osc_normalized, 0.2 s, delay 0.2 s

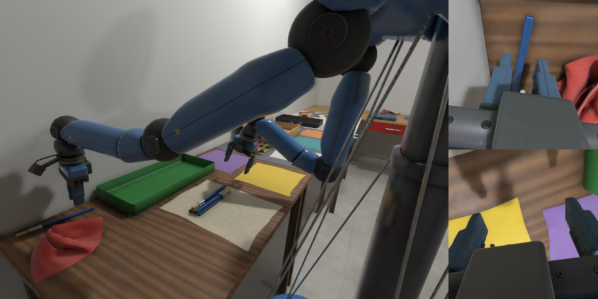R 445 -195 76, 30 0 -96, 96 1 30, 94. L 714 327 63, 11 -1 -99, -98 15 -11, 28. Base. Camera -2 626 456, 50 -80 -32, -84 -54 4

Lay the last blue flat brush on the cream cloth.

[0.000, 0.000, -0.004, 0.000, 0.000, 0.000, -1.00, 0.000, 0.002, -0.005, 0.000, 0.000, 0.000, 0.41, 0.000, 0.000, 0.000]
